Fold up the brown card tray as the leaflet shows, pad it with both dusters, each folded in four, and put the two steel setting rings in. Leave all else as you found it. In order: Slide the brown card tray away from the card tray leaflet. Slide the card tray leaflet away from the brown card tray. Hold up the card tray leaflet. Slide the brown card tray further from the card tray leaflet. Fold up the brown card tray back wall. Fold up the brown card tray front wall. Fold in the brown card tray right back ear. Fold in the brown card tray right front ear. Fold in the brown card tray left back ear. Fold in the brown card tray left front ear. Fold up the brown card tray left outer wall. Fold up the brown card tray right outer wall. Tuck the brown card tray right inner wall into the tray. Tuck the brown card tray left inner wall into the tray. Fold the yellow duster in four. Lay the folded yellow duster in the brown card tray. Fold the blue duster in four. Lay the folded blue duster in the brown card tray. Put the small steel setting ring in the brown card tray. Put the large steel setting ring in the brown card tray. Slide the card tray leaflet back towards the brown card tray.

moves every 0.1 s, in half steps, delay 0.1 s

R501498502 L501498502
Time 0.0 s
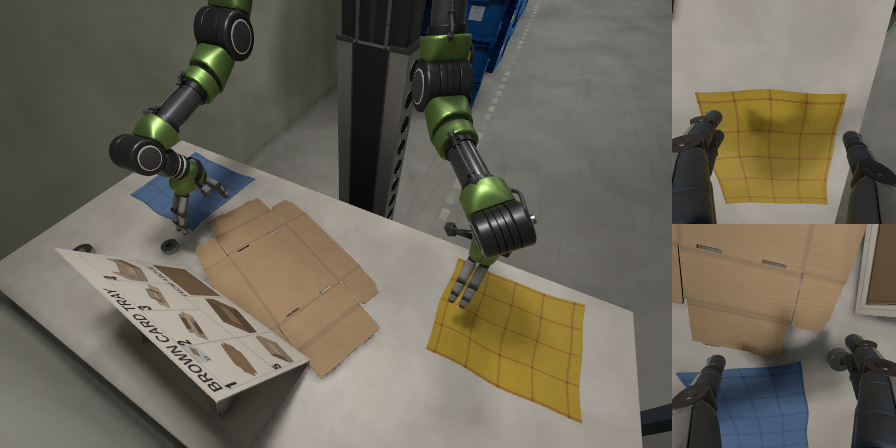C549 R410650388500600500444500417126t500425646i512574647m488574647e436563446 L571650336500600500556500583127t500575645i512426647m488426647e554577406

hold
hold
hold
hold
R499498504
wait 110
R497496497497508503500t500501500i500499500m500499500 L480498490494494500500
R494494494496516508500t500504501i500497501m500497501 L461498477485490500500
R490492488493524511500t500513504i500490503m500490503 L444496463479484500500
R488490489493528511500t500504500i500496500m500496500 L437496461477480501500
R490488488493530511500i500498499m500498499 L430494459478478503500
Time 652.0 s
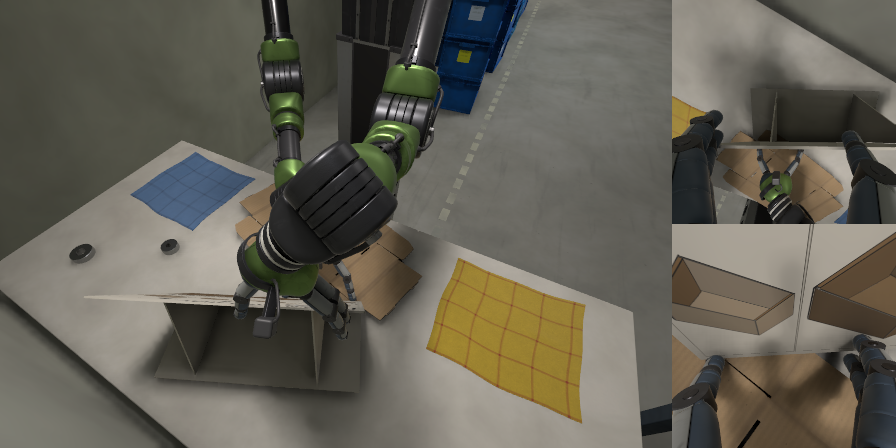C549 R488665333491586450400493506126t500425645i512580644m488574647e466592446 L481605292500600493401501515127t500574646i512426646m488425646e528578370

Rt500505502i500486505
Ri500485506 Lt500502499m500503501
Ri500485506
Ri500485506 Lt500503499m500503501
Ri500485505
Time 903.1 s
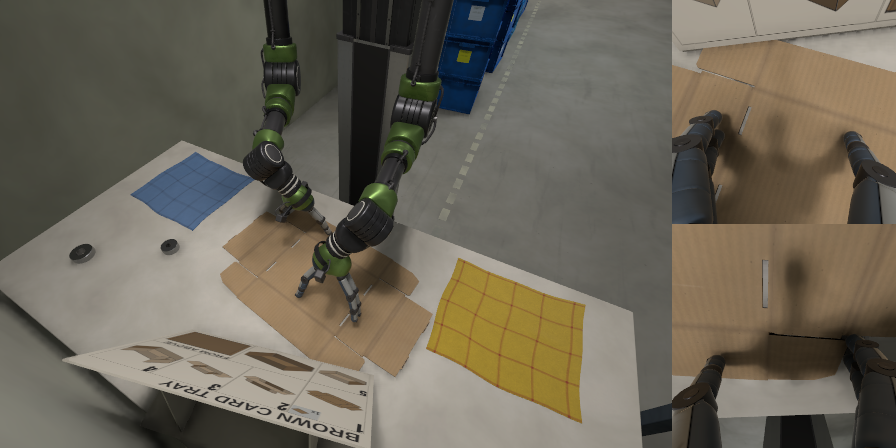C549 R475671395509599513412501547126t500425645i512574646m488574647e459605480 L491670330488589456409508542127t500575645i512426646m488426647e547605424

Lt500493503
hold
hold
Ri500469508
L500510494
Lt500493503
hold
R492522488
hold
L499510492
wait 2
Ri500469507 L498510494499498496500
Rt500500499
Rt500500499 Lt500492504
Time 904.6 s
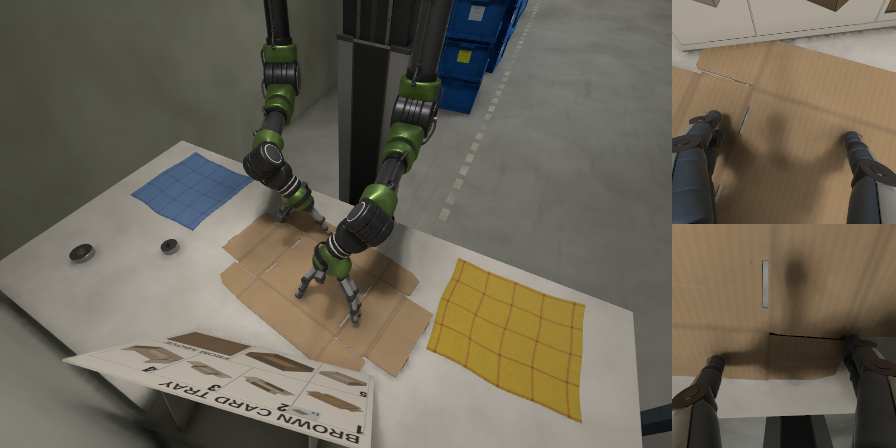C549 R475671394508599513412501547126t500425646i512574647m488574647e459605479 L491670330488589456409508541127t500576645i512426646m488426647e547605424

Rt500499500 L499510492
Rt500500501i500469506
Lt500492503
R494522487
hold
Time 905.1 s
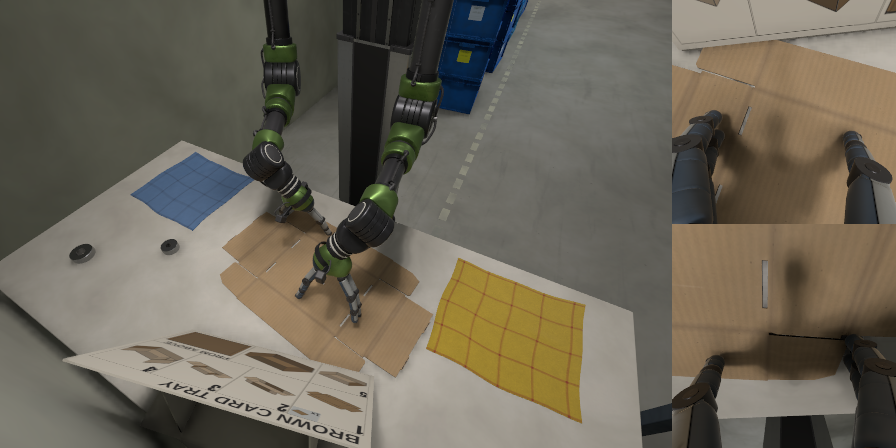C549 R475671394508599513412501547126t500424645i512574647m488574647e459604479 L491670329487589456409508541127t500575646i512426646m488426647e547605424

Lt500492502
Rt500501500
hold
hold
Ri500469507
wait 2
Lt500492503
L499510492
R494522487t500501501
hold
Lt500492504
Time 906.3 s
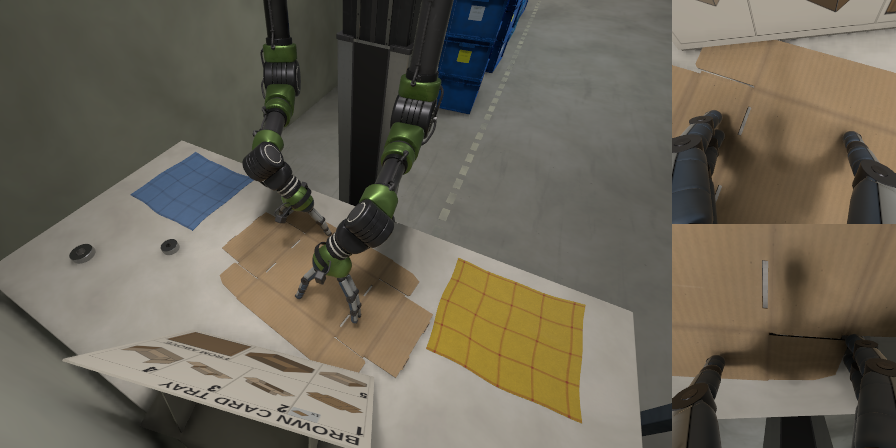C549 R475671394508599513412501547126t500425646i512574646m488574647e459604479 L491670329488589456409508541127t500575645i512426646m488426647e547605424

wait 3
Lt500492503
hold
Rt500501500
hold
R494522487i500468508 Lt500492502
L499510492
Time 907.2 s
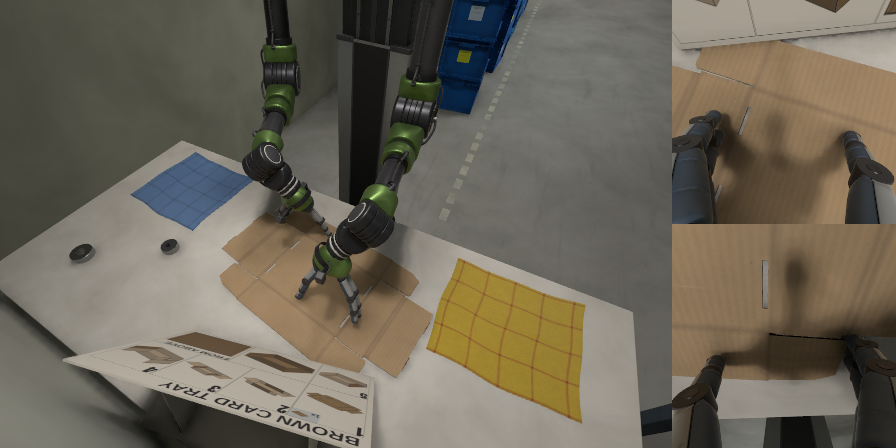C549 R475671394509599513412501547126t500425646i512574646m488574647e459604479 L491670329487589456409508541127t500575646i512426646m488426647e547605424

hold
Rt500501500 L499510492498498494500
Ri500468507 Lt500493503
hold
hold
hold
R492522488
hold
hold
Ri500468506
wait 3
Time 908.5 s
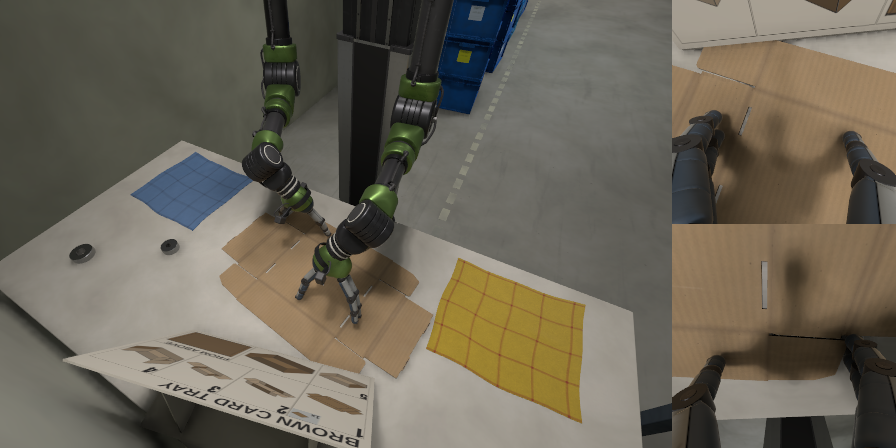C549 R475671393508599513412501547126t500425645i512574647m488574647e459604478 L492670329488589455409508541127t500575645i512426646m488426647e547605424

hold
L500512494
Rt500500501
Lt500493503
hold
Ri500469507
Rt500501500 L499512492
R494524487
hold
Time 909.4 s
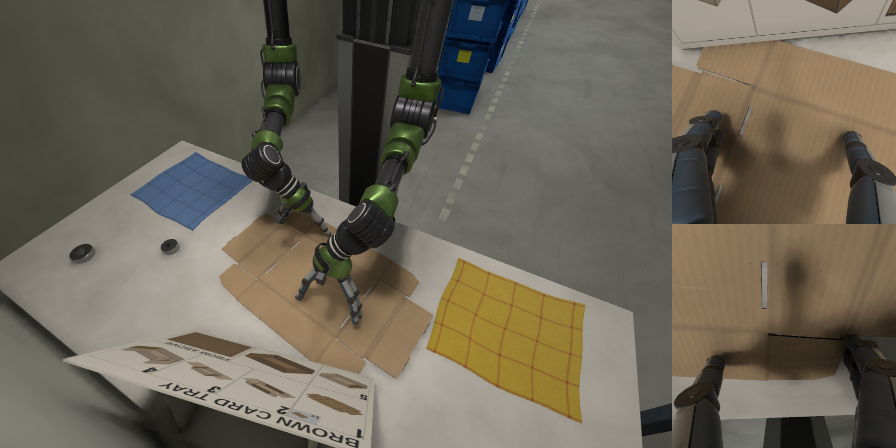C549 R475671393508599513412501547126t500425646i512574647m488574647e459604478 L492670328488589456409508541127t500575645i512426646m488426647e547605423

Ri500469507
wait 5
Lt500492503
Ri500470507
hold
R494524487
hold
hold
L499512492
L499512492500498494500
Ri500469507
hold
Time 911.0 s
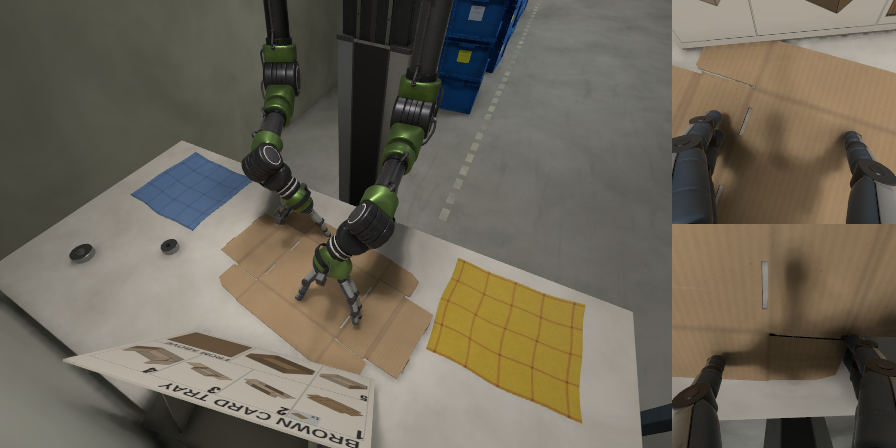C549 R474671393508599513412501547126t500425646i512574646m488574647e459604478 L492670328488589456409508541127t500575645i512426646m488426647e547605423

hold
Rt500500499
hold
R492524488
Lt500491503
Rt500500501
hold
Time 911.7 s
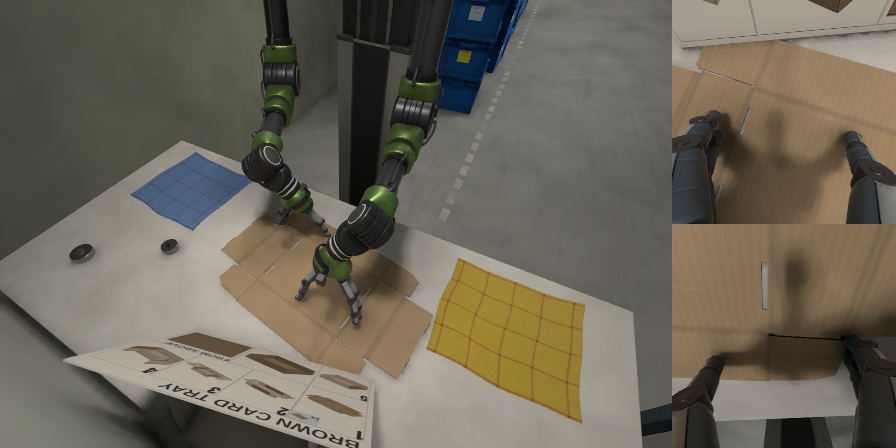C549 R474671393508599514412501547126t500425645i512574647m488574647e459604478 L492670328488589456409508540127t500575645i512426646m488426647e547605423

hold
L499512492
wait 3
R494524487
hold
hold
Ri500469508
hold
hold
Ri500469507
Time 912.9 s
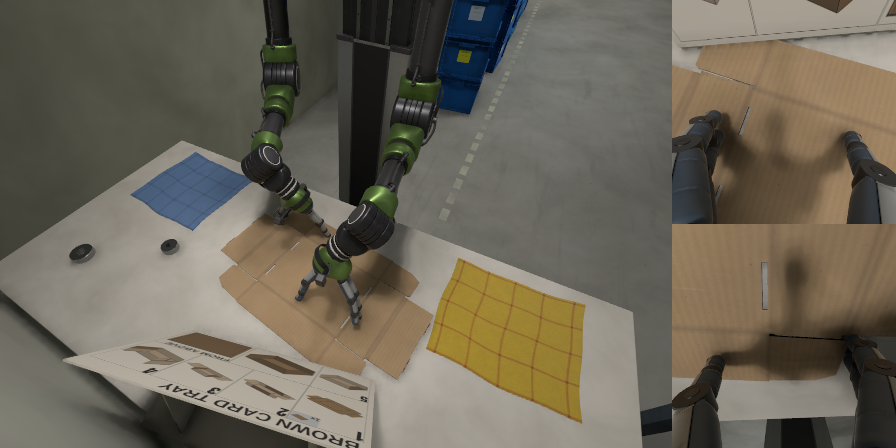C549 R474671392508599513412501547126t500425646i512574647m488574647e459604477 L492670328488589456409508540127t500575645i512426646m488426647e547605423

L499512492
R492524488
hold
hold
Lt500491504
Ri500469506
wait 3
L501512491t500491503
hold
hold
R494524487
hold
hold
L500512494498498494500
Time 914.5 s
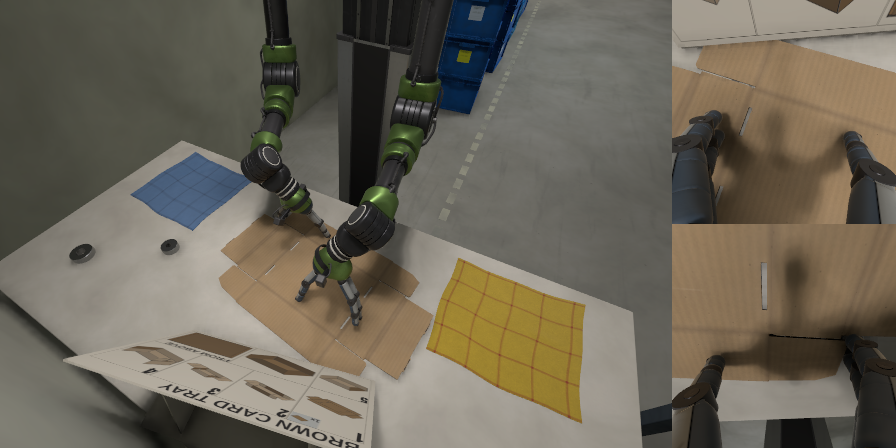C549 R474671392508599513412501547126t500425646i512574647m488574647e459604477 L492670328488589456409508540127t500575645i512426646m488426647e547605422

hold
Rt500501499
L499512492
hold
Ri500469507
Rt500500501
hold
R492524488 Lt500490503
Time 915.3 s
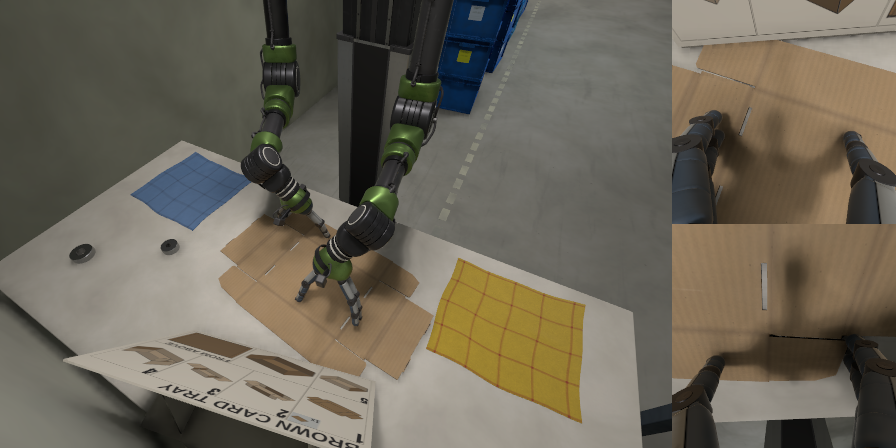C549 R474671392508599513412501547126t500425645i512574646m488574647e459604477 L492670327488589456409508540127t500575645i512426646m488426647e547605422

hold
hold
R494524489
Lt500491504
hold
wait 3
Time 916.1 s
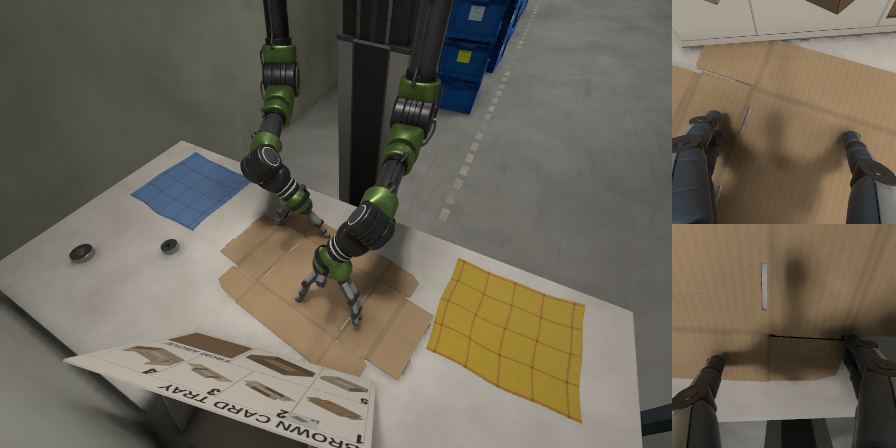C549 R474671392508599513412501547126t500425645i512574646m488574647e459604477 L492670327488589456409508540127t500575646i512426646m488426647e547605422

hold
hold
R494524489t500500501 L501514491
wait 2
Ri500469508 Lt500491503
hold
R494526489t500500499
Ri500469507
R493526490t500500499
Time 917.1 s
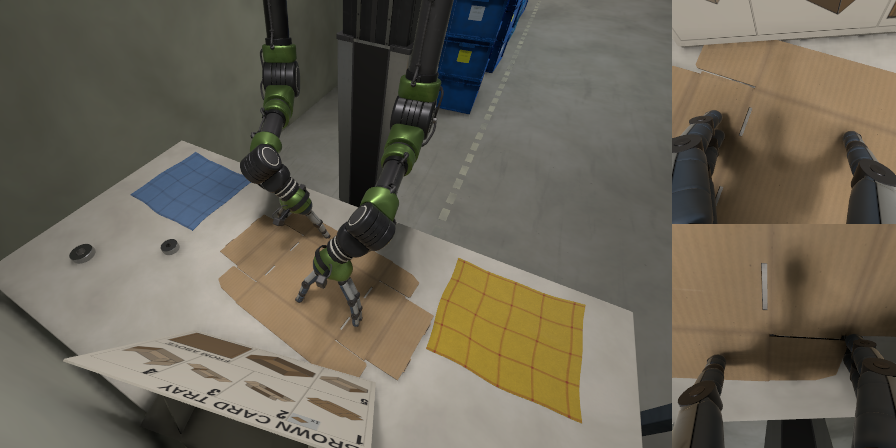C549 R474671392508599513412501547126t500425646i512574647m488574647e459604477 L492670327488589456409507540127t500575645i512426646m488426647e547605422

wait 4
Ri500469506
hold
hold
R494524487 L499512492498498492500
hold
hold
hold
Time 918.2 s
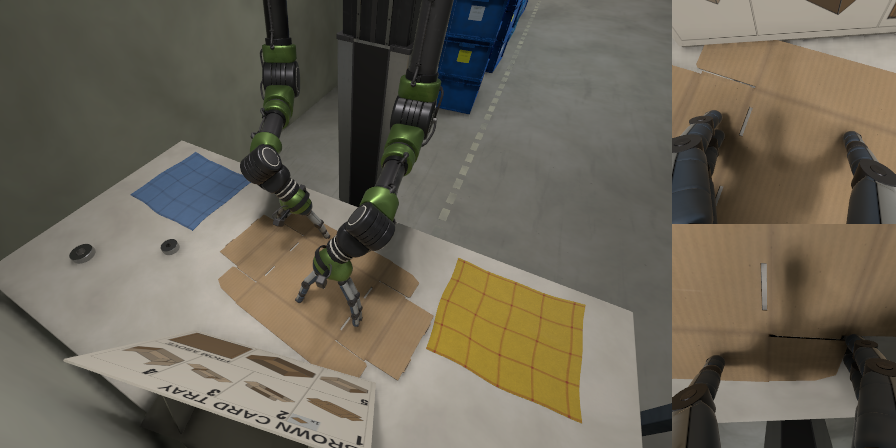C549 R474671391508599513412501547126t500425645i512574646m488574647e459604476 L492670327488589456409508540127t500575645i512426646m488426647e547605422

hold
Rt500501501
L501514491498498494500
Lt500490504
hold
Lt500490504
Ri500469507
R493526490
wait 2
R494526487
Lt500489504
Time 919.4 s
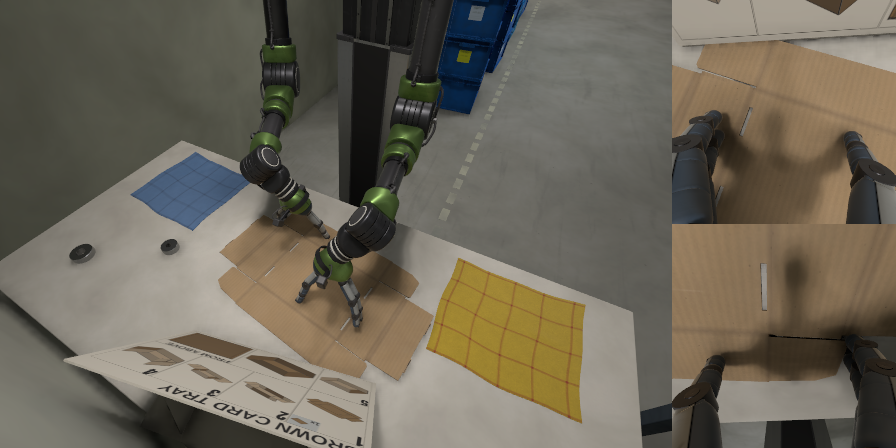C549 R474671391508599513412501547126t500425646i512574646m488574647e459604476 L492670327488589456408507539127t500576645i512426646m488426647e547605422

hold
Rt500501500
hold
hold
hold
Lt500489504
L501514491
hold
hold
hold
R492526488
hold
Ri500468508
Lt500488504
hold
Ri500468507
hold
L501514491
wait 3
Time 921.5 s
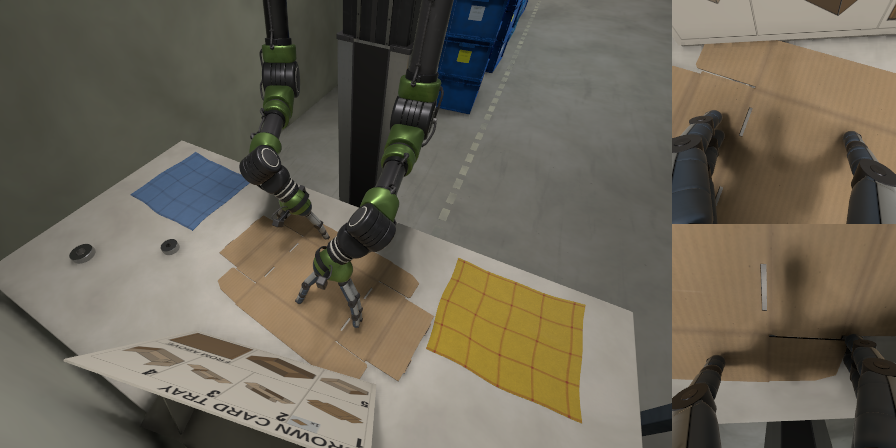C549 R473671391508599513412501547126t500425645i512574647m488574647e459604475 L492670326488589456408507540127t500575645i512426646m488426647e547605422

R492526488
hold
Ri500469506
hold
Rt500501501 Lt500488505
L501514491
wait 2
R494526487 Lt500488504
L501514491498496492500
hold
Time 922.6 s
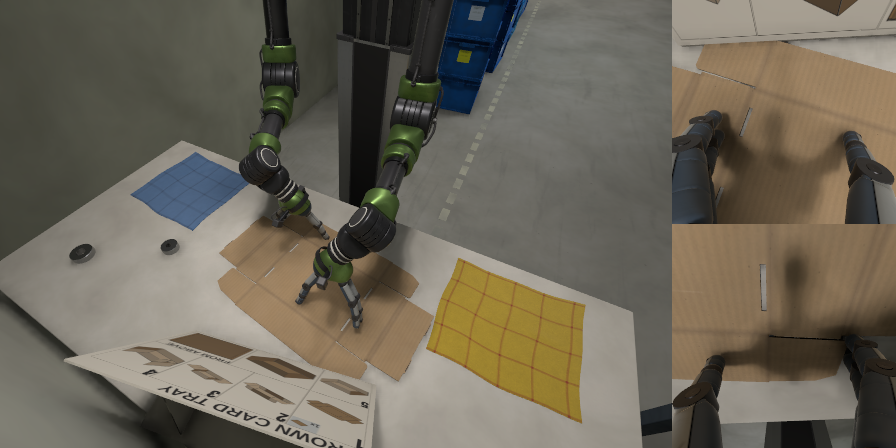C549 R473671390508599513412501547126t500425646i512574647m488574647e459604475 L492670326488589456408507540127t500575646i512426646m488426647e546605421

hold
hold
Ri500469507
hold
hold
Rt500501500
Lt500489503
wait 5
Lt500489504
R493526490 Lt500489505
hold
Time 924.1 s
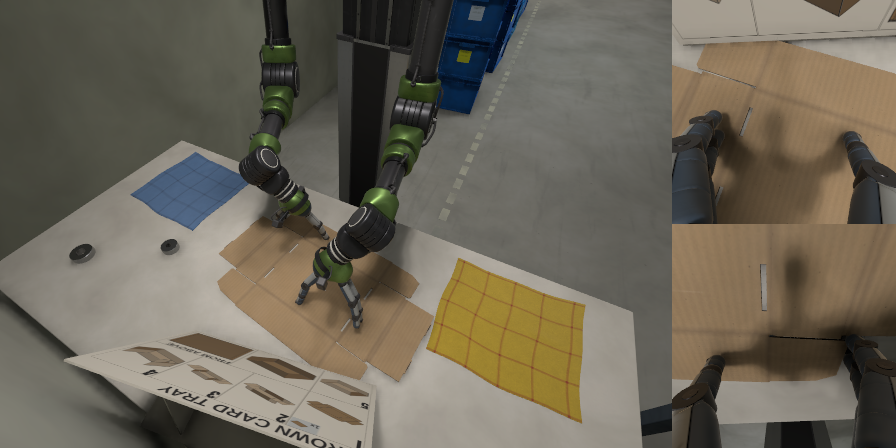C549 R473671390508599513412501547126t500425645i512574646m488574647e459604475 L492670326488589455408507539127t500575645i512426646m488426647e546605421

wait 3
R492526488
hold
Ri500469508
hold
Lt500489503
R493526490
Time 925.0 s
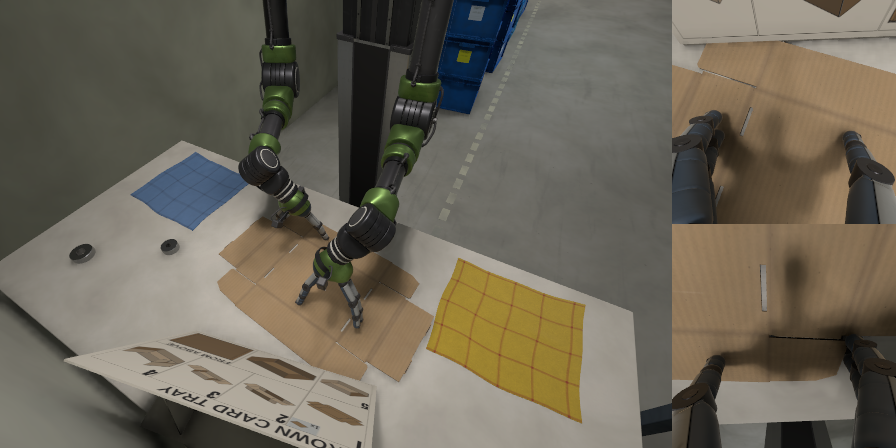C549 R473671390508599513412501547126t500425645i512574647m488574647e458604475 L492670326488589455408507538127t500575646i512426646m488426647e546605421

hold
Ri500469507 L499514492
Lt500489504
R493526490
Ri500470506
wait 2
R493524490
hold
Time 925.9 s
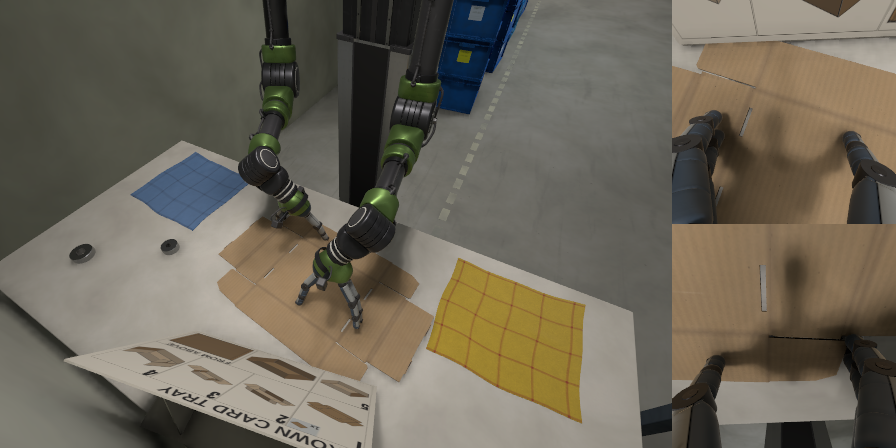C549 R473671390508599513412501547126t500425645i512573647m488574647e458604475 L492670326488589455408507539127t500575645i512426646m488426647e546605421

hold
hold
Lt500490504
hold
R493524490i500471506
Lt500490504
hold
Rt500502501
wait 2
R493524490
Ri500472507
hold
Rt500501501
R493524490
L500516494t500491503
hold
R493524490t500501500
hold
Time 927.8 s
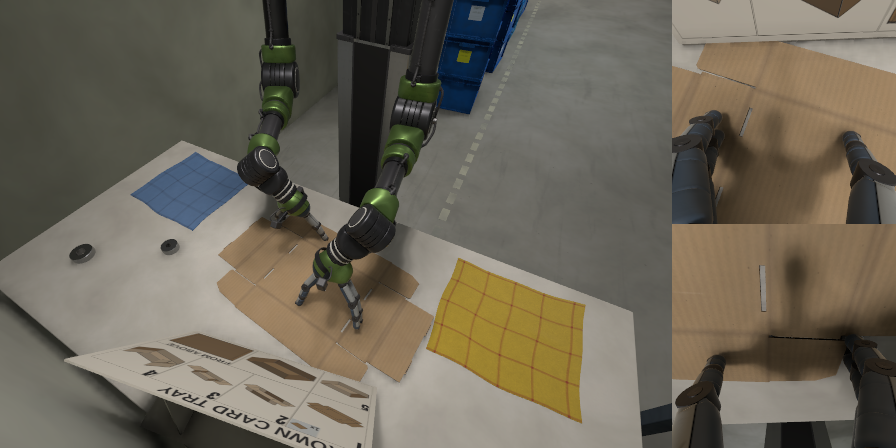C549 R473671389508599513412501547126t500425646i512574647m488574647e458603474 L492670325488589455408507538127t500575646i512426646m488426647e546605421

hold
R493524490t500501500
Ri500473507 L500514494
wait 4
R493524490
hold
Rt500500499
R491522490t500499500
Rt500499500 Lt500492503
Rt500500501
hold
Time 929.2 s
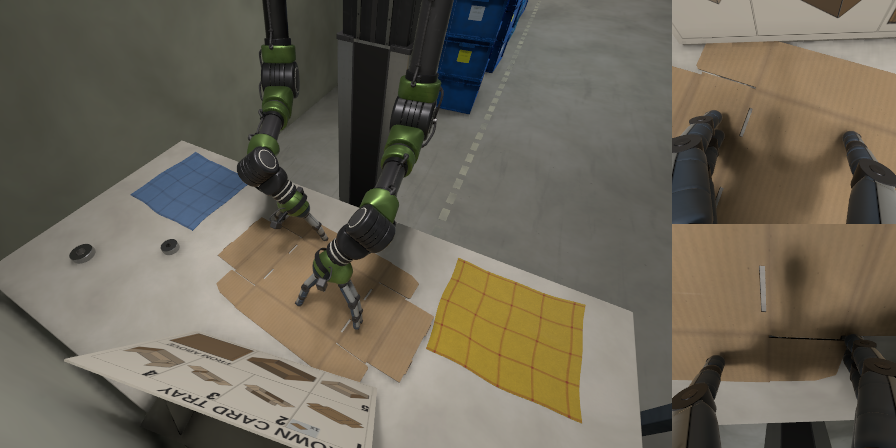C549 R472671389508599513412501547126t500424645i512573647m488574647e458603474 L492670325488589455408507538127t500575646i512426646m488426647e546605421

Rt500501500i500474506 L500514494
hold
L500516494499498492500
R493522490
Ri500475506
L500516494498498494500
Lt500492504
R493522490
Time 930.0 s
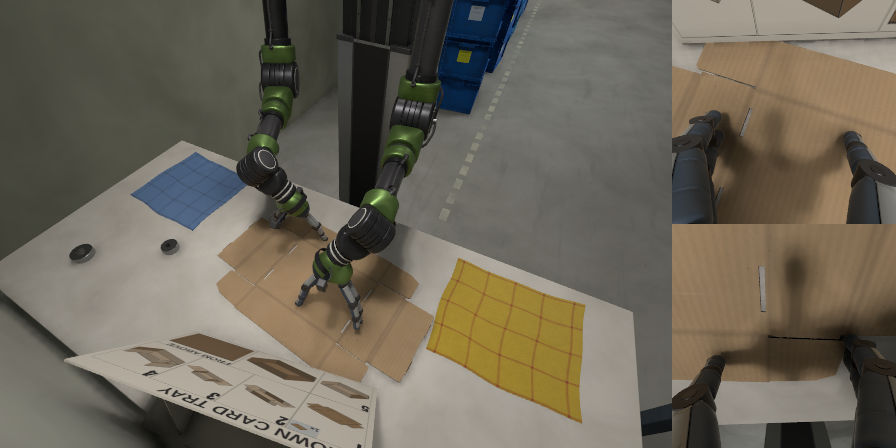C549 R472671389508599513412501547126t500425645i512573647m488574647e458603474 L492670325488589455408507538127t500575646i512426646m488426647e546605421

Ri500476506
L498514494
R493522490 Lt500491503
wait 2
R493522490 Lt500492502
Ri500477506
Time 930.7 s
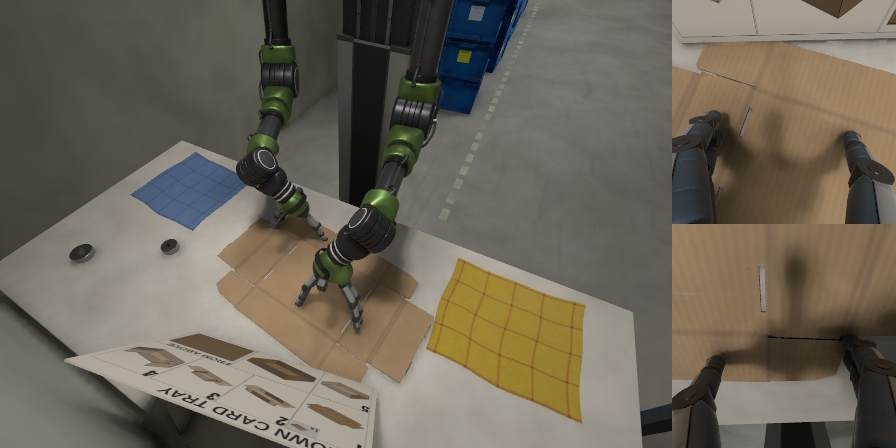C549 R472671389508599513412501547126t500425645i512573647m488574647e458603474 L492670325488589455408507538127t500575646i512426646m488426647e546605421

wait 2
R493522490
hold
Rt500500501
L500514494
R493522490i500478505
hold
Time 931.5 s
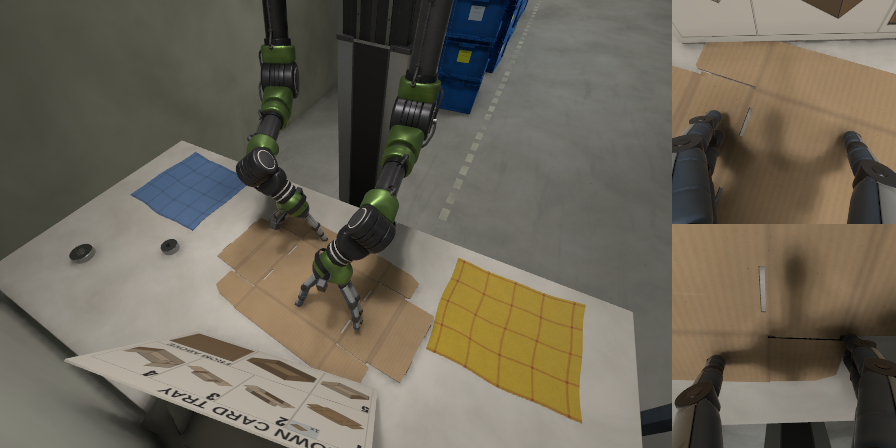C549 R472671389509599513412501547126t500425646i512573647m488574647e458603474 L492670325488589455408507538127t500575645i512426646m488426647e546605421

hold
Ri500478506 Lt500492504
Rt500500499
R493522490
Lt500492503
hold
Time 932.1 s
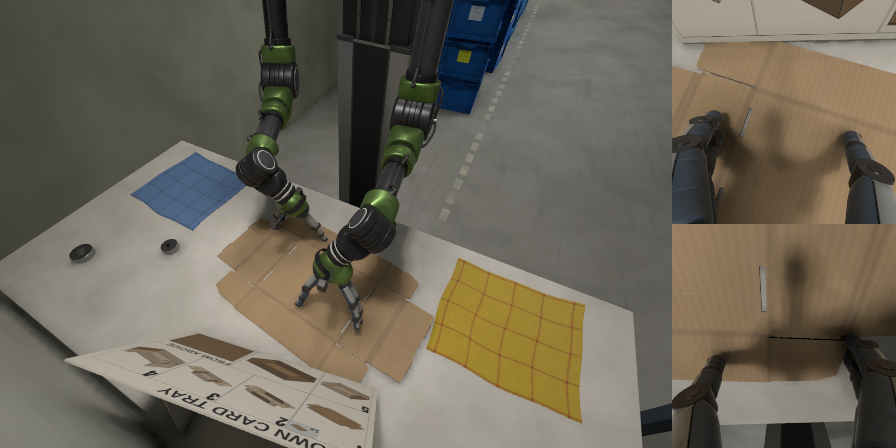C549 R472671389509599513412501547126t500425645i512574646m488574647e458603473 L492670325488589455408507538127t500575646i512426646m488426647e546605421

L500514494499498492500
R491522490
hold
Ri500478507 L498514494498498492500
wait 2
R491522490
hold
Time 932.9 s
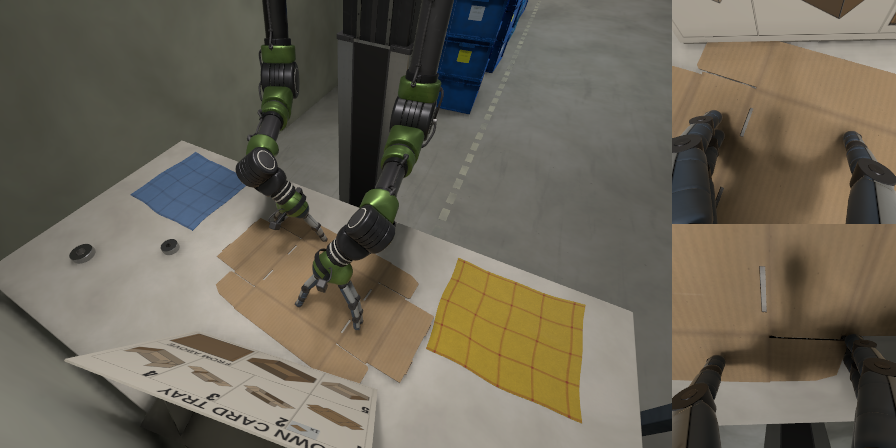C549 R472671388508599513412501547126t500425645i512574647m488574647e458603473 L492670325489589455408507537127t500575646i512426646m488426647e546605421

hold
hold
hold
Ri500479506
Lt500491503
R491522490
hold
Ri500479505
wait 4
Rt500500501
R491522490 L500516494
Lt500492503
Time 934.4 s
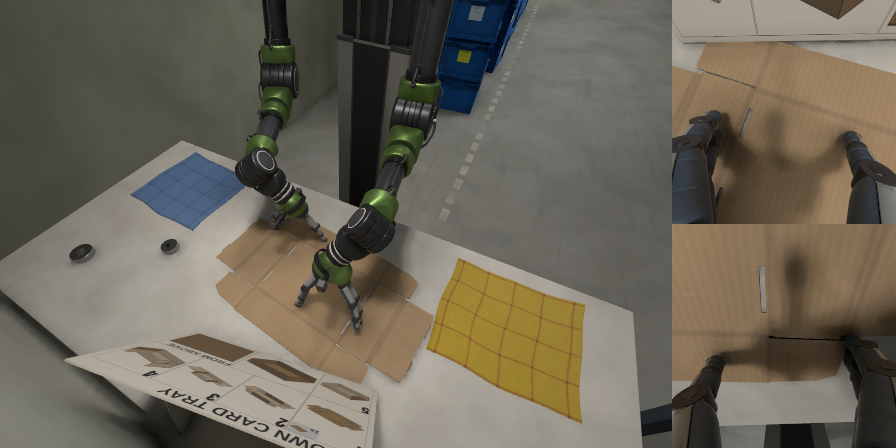C549 R472671388508599513412501547126t500425646i512573646m488574647e458603473 L492670325489589455408507537127t500575645i512426646m488426647e546605421

Ri500480506
R493522490
hold
Rt500500499
hold
R491522490t500500499
L500514494
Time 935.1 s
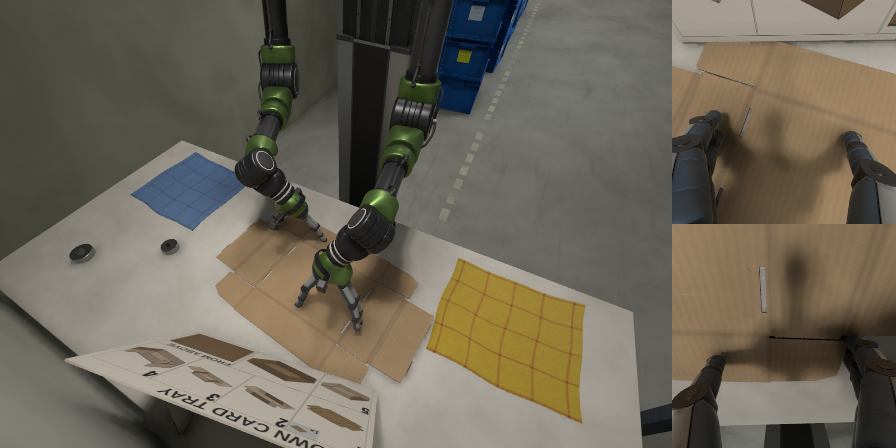C549 R471671388509599513412501547126t500425645i512574646m488574647e458603473 L492670324489589455408507537127t500575645i512426646m488426647e546605420

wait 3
Lt500491504
R491522490
Ri500480507
hold
Rt500500501
R491522490i500480506 Lt500490503
L498514494500498494500
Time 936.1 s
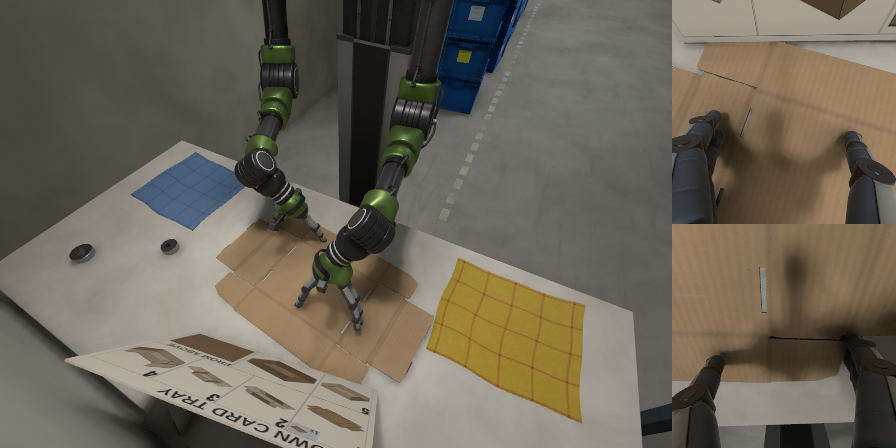C549 R471671388508599513412501547126t500425646i512574647m488574647e458603473 L492670324489589455407507537127t500576646i512426646m488426647e546605420

hold
Ri500480505 L500514494
L500514494498498492500
Rt500500499
hold
R491522490
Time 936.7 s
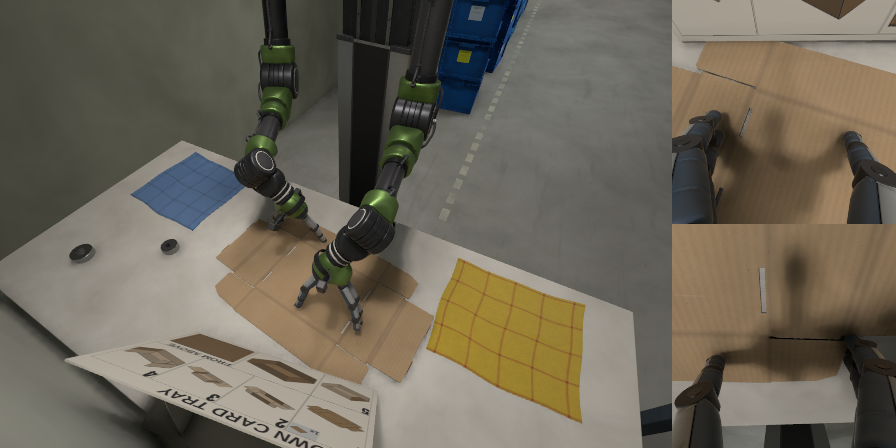C549 R471671388509599513412501547126t500425646i512574647m488574647e458603473 L492670324489589455407507537127t500575645i512426646m488426647e546605420

Rt500501500
Lt500490504
hold
Rt500500501
hold
Ri500481505
hold
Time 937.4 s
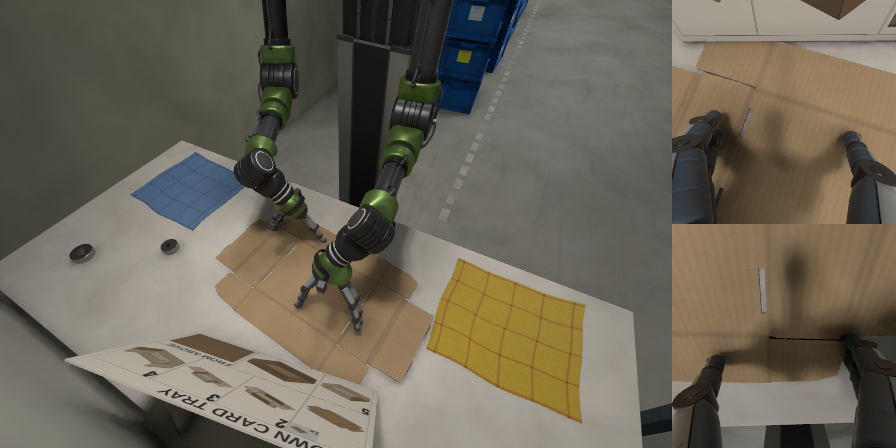C549 R471671388509599513412502547126t500425646i512574646m488574647e458603472 L492670324489589455407507537127t500575645i512426646m488426647e546605420

hold
R491522490
hold
Rt500500499
L500514494
Ri500481506
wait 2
Ri500481506 Lt500490504
hold
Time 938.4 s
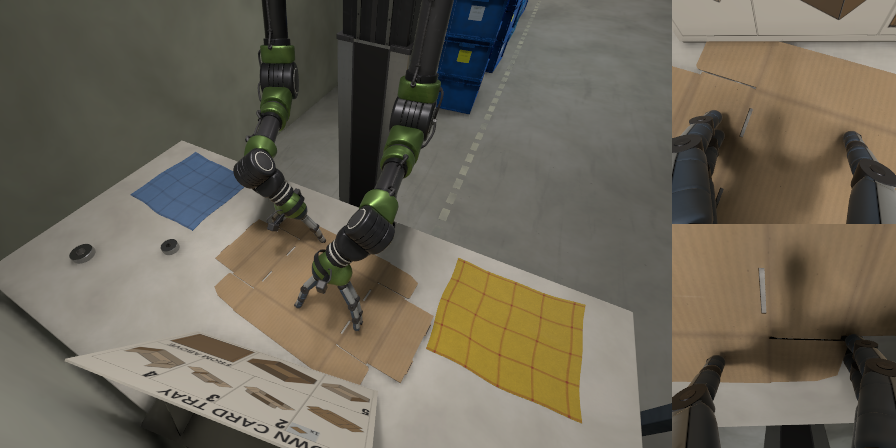C549 R471671387508599513412501547126t500425645i512574647m488574647e458603472 L492670324489589455407507537127t500575645i512426646m488426647e546605420

hold
Rt500500501
R491522490
L500514494
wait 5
Rt500500499
hold
R491522490 Lt500489504
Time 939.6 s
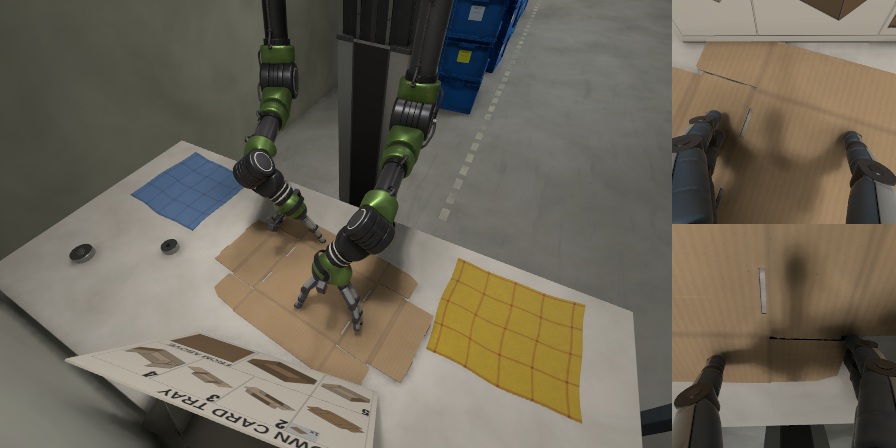C549 R471671387509599513412502547126t500425646i512574647m488574647e458603472 L492670324489589455407507537127t500575646i512426646m488426647e546605420

hold
hold
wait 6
Rt500500501 L500514494499498492500
hold
hold
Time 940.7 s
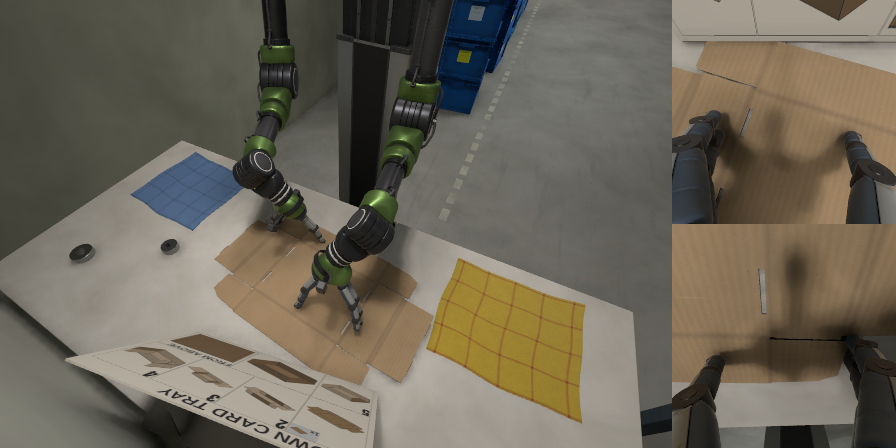C549 R470671387509599513412501547126t500425646i512574647m488574647e458603472 L492670324490589455407507536127t500575646i512426646m488426647e546605420

R491522490
Ri500480506
L500514494498498492500
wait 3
Rt500500499
Lt500488503
hold
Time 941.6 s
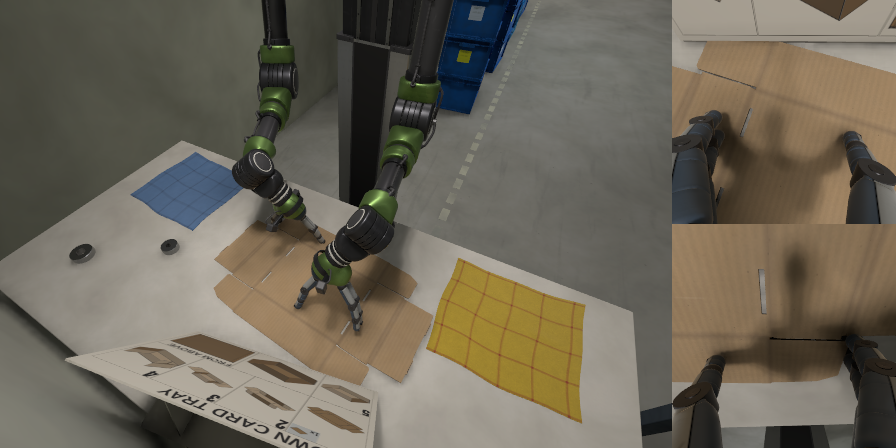C549 R470671387509599513412502547126t500425645i512574647m488574647e458603472 L492670324490589455407507536127t500575645i512426646m488426647e546605420

hold
R491522492
Lt500489504
hold
Rt500500501 Lt500489505
hold
R491522492
hold
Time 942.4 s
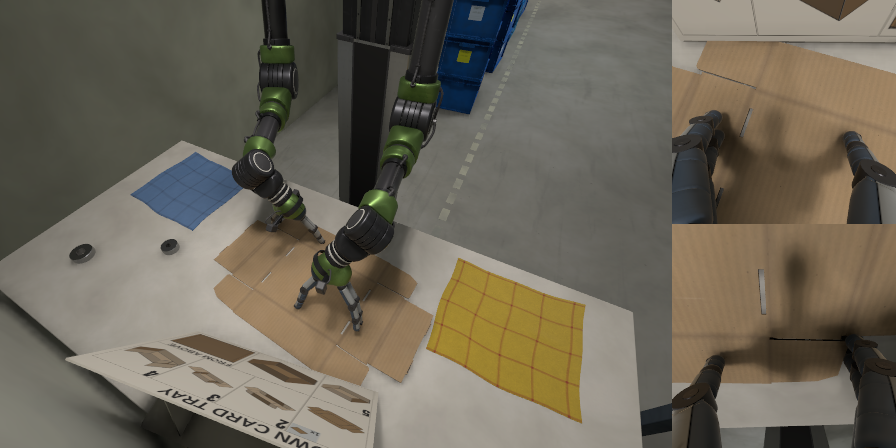C549 R470671387509599513412502547126t500424646i512574647m488574647e458603471 L492670324490589455407507536127t500575646i512426646m488426647e546605420

hold
Rt500501500
hold
R491522492
hold
hold
R493522492 L500514494
hold
hold
R491522492
Rt500500499
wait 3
